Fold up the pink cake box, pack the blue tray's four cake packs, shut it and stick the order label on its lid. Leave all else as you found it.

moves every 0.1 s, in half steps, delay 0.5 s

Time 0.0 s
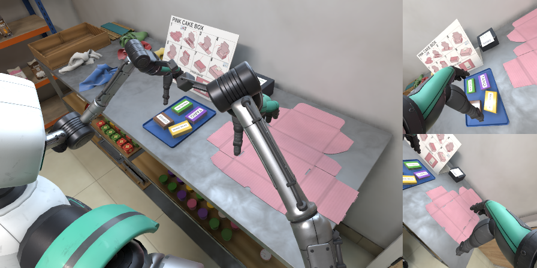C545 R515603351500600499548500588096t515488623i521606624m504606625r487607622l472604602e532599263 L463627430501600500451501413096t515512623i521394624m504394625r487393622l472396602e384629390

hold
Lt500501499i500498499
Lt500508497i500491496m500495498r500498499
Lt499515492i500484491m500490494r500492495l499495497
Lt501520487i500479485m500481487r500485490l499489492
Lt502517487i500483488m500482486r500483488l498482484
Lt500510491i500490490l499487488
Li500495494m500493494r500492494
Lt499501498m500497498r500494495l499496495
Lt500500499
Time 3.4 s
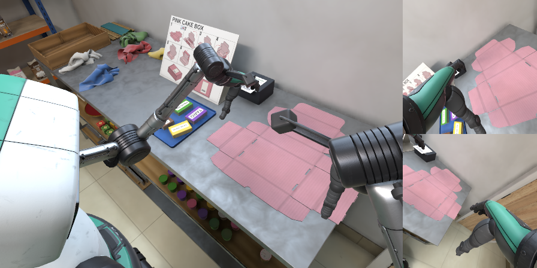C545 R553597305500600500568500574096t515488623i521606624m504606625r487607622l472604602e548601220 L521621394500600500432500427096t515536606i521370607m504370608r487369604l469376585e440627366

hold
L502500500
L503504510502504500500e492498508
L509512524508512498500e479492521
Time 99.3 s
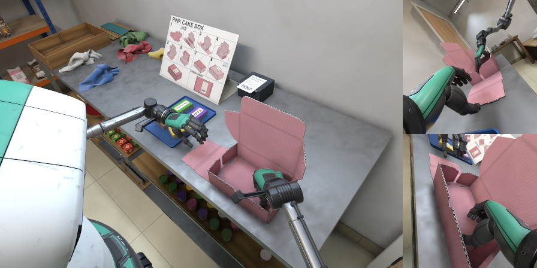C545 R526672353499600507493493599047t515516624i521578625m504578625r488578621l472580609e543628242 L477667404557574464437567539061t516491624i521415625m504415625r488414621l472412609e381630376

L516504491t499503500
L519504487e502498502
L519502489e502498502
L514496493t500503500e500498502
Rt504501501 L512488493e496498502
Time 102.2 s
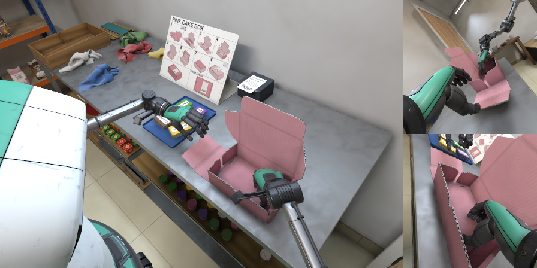C545 R526672353499600507493493599047t515516624i521578625m504578625r488578621l472580609e543628242 L476662404557574464437568539062t515492624i521415625m504415625r488414621l472412609e378627377

L534450466e492484508
L538438468e497480512
L548434461t500497501e507484514
L557444455e517494511
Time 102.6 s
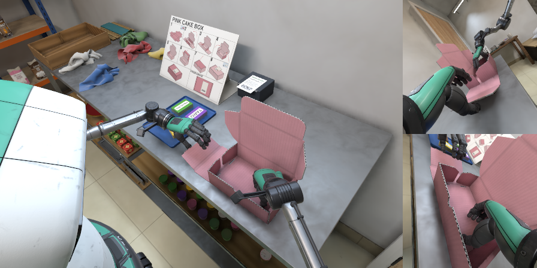C545 R526672353499600507493493599047t515516624i521578625m504578625r488578621l472580609e543628242 L482665394557574464437567539063t515492624i521415625m504415625r488414621l472412609e377630375

L563460448t501494501e527502508
L565476446t501494500e532508506
L561492450t501495500
L546504465i500503500m500503500r500503500l500502500
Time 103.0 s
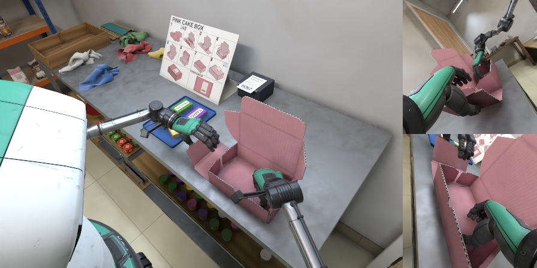C545 R526672353500600507493493599047t515516625i521578625m504578625r488578621l472580609e543628242 L488655387557574465437567539066t514496624i521415625m504415625r488414621l472412609e376627376

L502500508i500501500m500501500r500505500l500505500
L459492548t501490500i500504500m500502500
L434492576t501478497i500510499m500505499
L429498584t502466492i499517498m500509498e468478502
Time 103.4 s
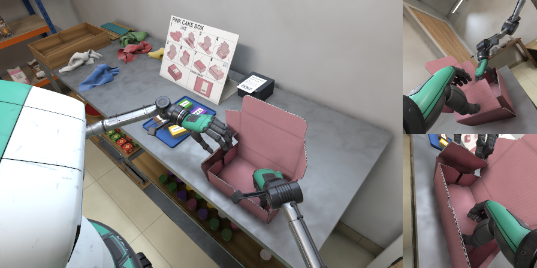C545 R526672353500600507493493599047t515516625i521578625m504578625r488578621l472580609e543628242 L501646375557575465437567540060t515489624i521415625m504415625r488414621l472412609e382627378

L429510584498504500500t499506500i500499500m500502500e480482503
L431520582498508500500i500494501e492488504
L436526574500510500500
L444526565500510500500
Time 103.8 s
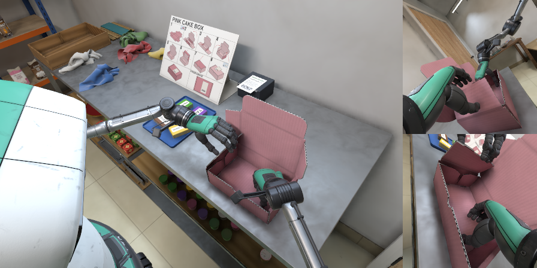C545 R526672353499600507493493599047t515516625i521578625m504578625r488578621l472580609e543628242 L498645380557574465437567540053t515485625i521418625m504417625r488419621l472417609e379626378

L461520546i500499500
L478514527500504502500
L491508513
hold
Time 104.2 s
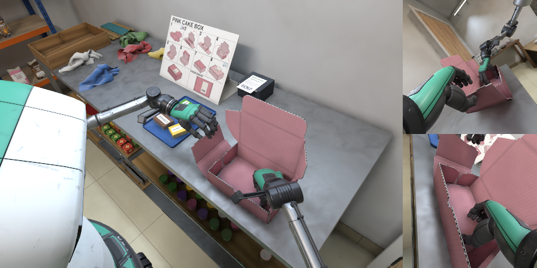C545 R526672353499600507493493599047t515516625i521578625m504578625r488578621l472580609e543628242 L483647396556574463439568541047t515483624i521421625m504420625r488419621l472417609e376623379

hold
Rt504501500
L500506506
L487520521498502500500
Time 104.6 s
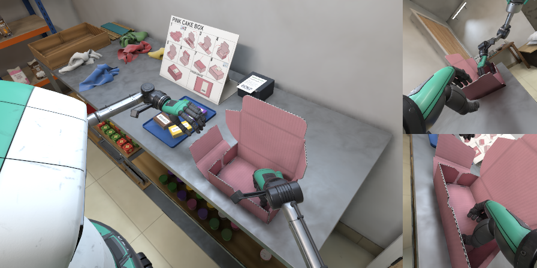C545 R526672353500600507493493599047t515516625i521578625m504578625r488578621l472580609e543628242 L476650403555574461440567544052t514487624i521420626m504420625r488419621l472417609e378624379

L478536533498504500500
L489546521
L512546495
L540526466
L561500446e502506496
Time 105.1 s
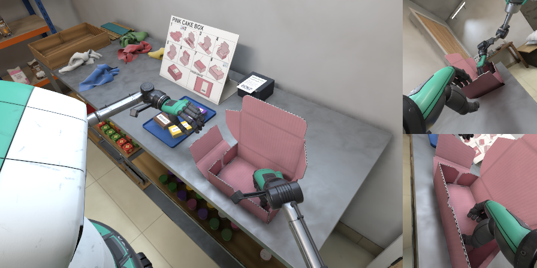C545 R526672353499600507493493599047t515516624i521578625m504578625r488578621l472580609e543628242 L475651404554574460440567544052t514487624i521420626m504420625r488419621l472417609e379624379

L573480438e502500498
L573472440
L569472442
Rt503502501 L565476444500500500500
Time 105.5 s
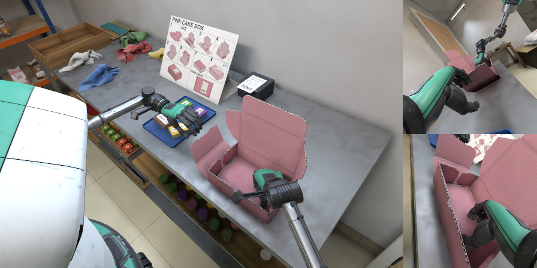C545 R526672353499600507493493599047t515516624i521578625m504578625r488578621l472580609e543628242 L474659406554574459441568544052t514487624i521420626m504420625r488419621l472417609e382627378

L557490451502500504500
L550504459504500506500t501499500l500501500
L536516472509500510500
L527522480511500513500i500501500r500501500e511492509
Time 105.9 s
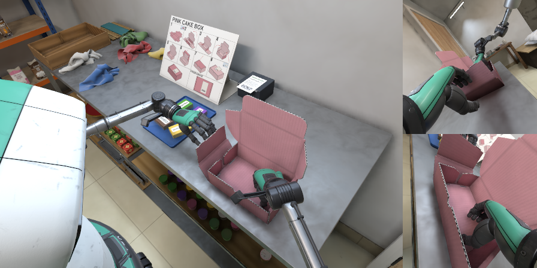C545 R526672353499600507493493599047t515516624i521578625m504578625r488578621l472580609e543628242 L488655393553574459441567545052t514487624i521420625m504420625r488419621l472417609e384628378

L521524485511500515500t500499500m500501500e511488511
L519526485511500517500t500497500i500502500m500502500r500503500l500502500
Rt504502501 L517524489517502523500t500496500m500501500
Rt504503501 L514522493522504529500t500489499i500506499m500502500r500504500l500504500
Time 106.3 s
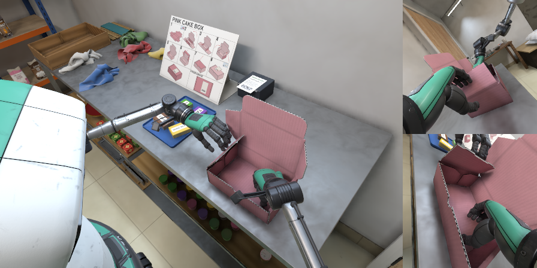C545 R526672353499600507493493599047t515516624i521578625m504578625r488578621l472580609e543628242 L499654382550577462439563547051t515487624i521421625m504420625r488419621l472418609e388629378

L510518495524506531500t501486498i500507499m500503500r500505500l500506500
L506518498524508531500t500495499i500503500m500501500
L504516498526510531500t500497500i500503500m500503500r500506500l500505500
R500528498t504499501i500503500m500503500r500503500l500503500 L504516496526512531500i500503500l500504500
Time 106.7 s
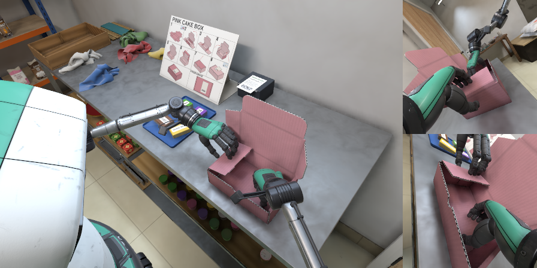C545 R526672353500600507493493599047t515516624i521578625m504578625r488578621l472580609e543628242 L502658379542585467433553552048t515485624i521422625m504421625r488421622l472419609e391627381

R500518498t504496501i500505500m500505500r500505500l500505500 L504516498526512531500i500504500m500503500
R500498498t504495501 L504514500526512529500t500497500i500504500m500503500r500503500l501503500
R500460496t504494500e509482489 L500510502517508519500
R498416496506500502500t503494500e518468491 L496504504506506508500t500496499i500503500m500502500r500503500l500502500
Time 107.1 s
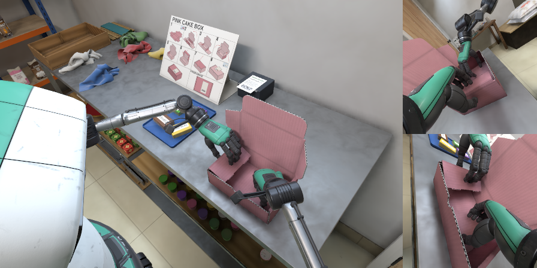C545 R526672353500600507493493599047t515516625i521578625m504578625r488578621l472580609e543628242 L502662379519597484427525563036t515476623i521426625m504423625r488427622l472425609e397622384

R479394487514498503500t498498499 L494500504t500496499i500503500m500502500l500502500e500492502
R459404476520494505500t496500499 L494500504500504498500m500502500r500502500l500502500
R449428479519492513500 L496500504i500504499m500502500l500502500
R449452485511492523500 L494502502500504500500t500496499i500505499m500502500r500502500
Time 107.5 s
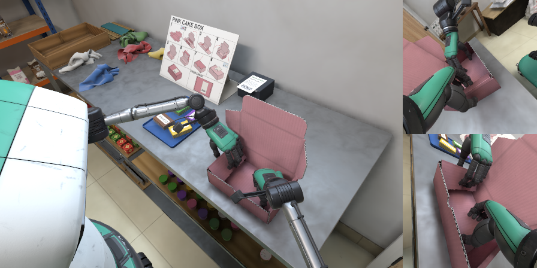C545 R526672353499600507493493600054t518513625i521582625m504582625r488583621l472585609e544627242 L502664379501600499430502571032t515475624i521430625m504427625r488431622l472429609e405618385

R452474495506490530500 L494502504500504502500t500494499l500501500
R452484499502490534500 L496502506500504500500t500493499i500505499
R450490501500490536500 L498506506t500492499i500506499m500502500l500501500
R448490501498490538500 L498510504t500492498i500507499r500501500
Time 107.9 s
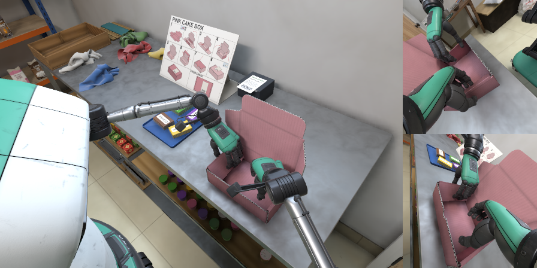C545 R519651350495598518490481598057t516511624i521583625m504583625r488583621l472585609e546622236 L501664380501600500432501573028t515473623i521430625m504430625r488434622l473432609e404617386

R448492501498490538500 Lt500491498i500508499m500503500r500502500l500502500
R450492503498490538500 L500506502t500491498i500509498m500503499r500502500l500502500
R450492503500490538500 L500510502t501490498i500510498m500503500r500502500l500502500
R448492503500490538500 L500516500t501488497i500511497m500504499r500502500l500502500
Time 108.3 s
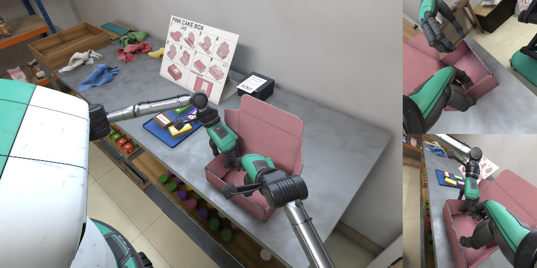C545 R508646349472594519489477597057t515511624i521583625m504583625r488583621l472585609e545623236 L500665381501600500433501575024t516470623i521432625m504431625r488435622l472433609e404617386

R448494501500490538500 L500520500t501487496r500503499
R448494503498490538500 L500524500t501485495i499511497m500503499l500502500
R450496505498492536500 L500526500t501484495r500502499
R452498509498492534500 L500526500t501484495m500502500
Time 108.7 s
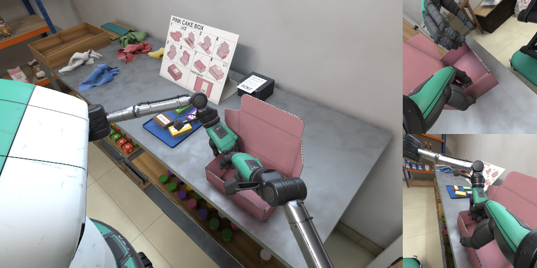C545 R496644349447583516488474596057t515511624i521583625m504583625r488583621l472585609e543628238 L500666381501600500433501574019t516468623i521434625m504434624r488436622l472435609e404617385

R453504515500490530500 L500522500t501483495i500509498m500502500
R451510523499490526500 L502518498t501482494i500510498m500502500r500501500
R448526541499490520500 Lt501481493i500511497m500503499l500501500
R447542561499490514500e460528570
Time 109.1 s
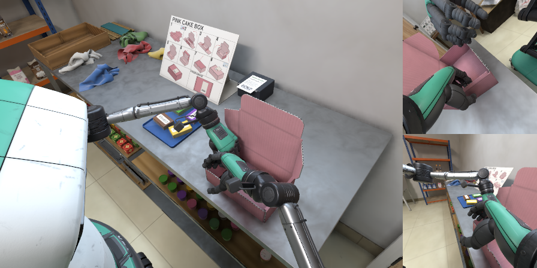C545 R486642349428568511489472595057t515511624i521583625m504583625r488583621l472585609e539634240 L500667381501600500433501574015t516467623i521437624m504437624r488439621l472437609e404618385

R454552569500490508500 Lt501481493i499513496m500504499r500502500l500502500
R464552564500494502500
R478540543 Lt501479492i499514495m500505499
R491524525500500498500 Lt501479491i499515495r500503499
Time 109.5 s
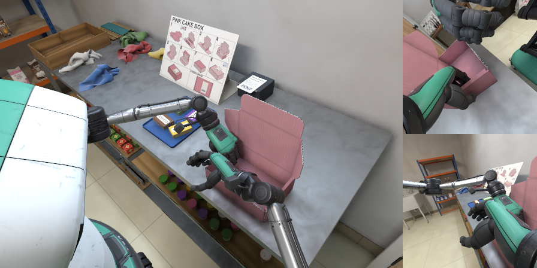C545 R475642353415553506488470595057t515511624i521583625m504583625r488583621l472585609e532642247 L500669381501600500433501574011t516465622i521439624m504438624r488440621l472437609e405619385

R499510510 Lt502477490i499516494m500505498l500501500
hold
Lt502476489i500516494m501505498r501503499
hold
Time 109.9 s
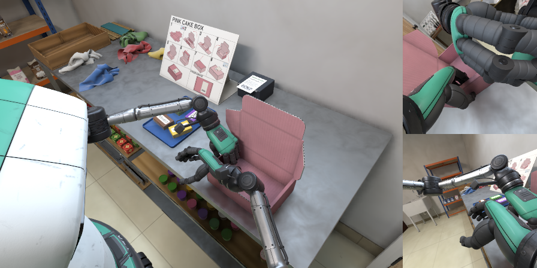C545 R466652366412548500483470594057t515511624i521583625m504583625r488583621l472585609e524645261 L500669381501600500433501574007t516462622i521440624m504440624r488440621l472439609e405619385

hold
hold
hold
R500498500
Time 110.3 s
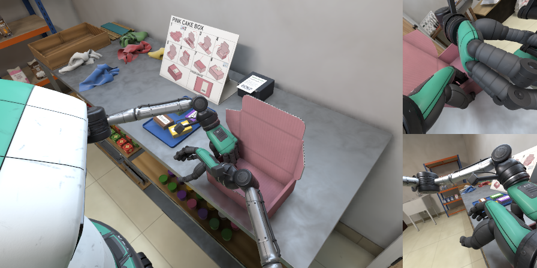C545 R465654367413549500483470594057t515511624i521583625m504583625r488583621l472585609e524646262 L500669381501600500433501574006t516462622i520441624m504440624r487441621l472440609e405619385

hold
hold
R502500500
hold
R500508504500502500500 Lt501479491i498515494
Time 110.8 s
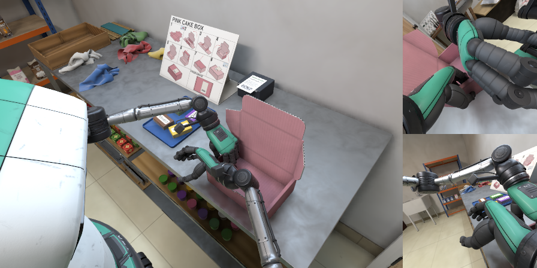C545 R465654367413549500483470594057t515511624i521583625m504583625r488583621l472585609e524646262 L500669382501600500433501574005t516461622i522441624m505441624r488442621l472440609e405619385

R497520510500506500500
R495526512 Lt501481493i498514495m500503499
R498526508
R502524502500502500500 L502514498i500513495
R502522500 L502516498t502481493
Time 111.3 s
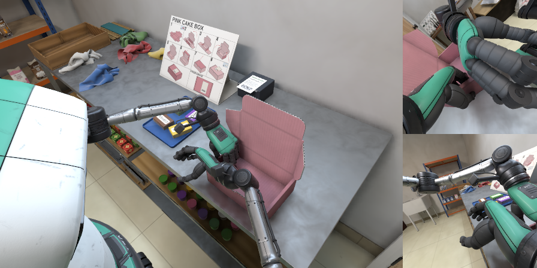C545 R465654367413549501484470594057t515511624i521583625m504583625r488583621l472585609e523646262 L500669382501600500433501574005t516461622i522441624m505441624r488442621l472440609e405619385

R502526500 L502518498
R502528500 L502518496
R502530498 L502520496
R502530498
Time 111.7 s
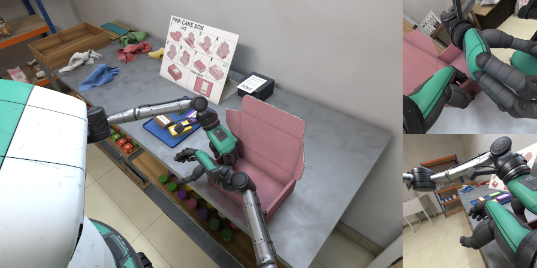C545 R464658369413550504486469594057t515511624i521583625m504583625r488583621l472585609e521647262 L500669382501600500433501574004t516461622i521442624m505441624r488442620l472440609e405619385

R502528500 L502518498
hold
hold
hold
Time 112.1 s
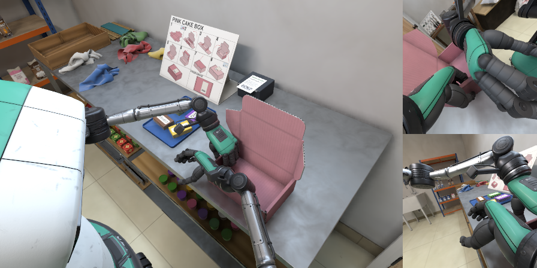C545 R464660369415553505485468594057t515511624i521583625m504583625r488583621l472585609e522647262 L500670381501600500433501574004t516461622i521442624m505442624r488443620l472440609e405619385

L502504504500500500500
hold
hold
Lt502481492i499514495m500504499l500502500
